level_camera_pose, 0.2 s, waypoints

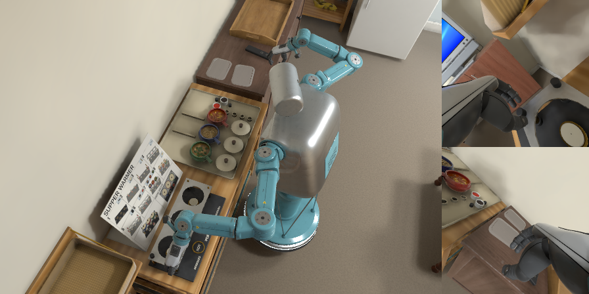R 346 1401 1524, 0 100 0, -94 0 34, 37, tips 15 21 124, 24 73 125, 7 73 125. L -142 1462 443, 0 100 0, 33 0 94, 30, tips 15 -24 125, 24 -69 126, 6 -69 125. Base. Camera 1579, 2 82 57, 100 -3 0
R586850631500600500406500534037t500500500i500500500m500500500 L464866361500600500533500594030t500500500i500500500m500500500 B500500500

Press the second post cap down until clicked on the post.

R586850631500600500406500533037 L464863360501600500533500594030m500499500
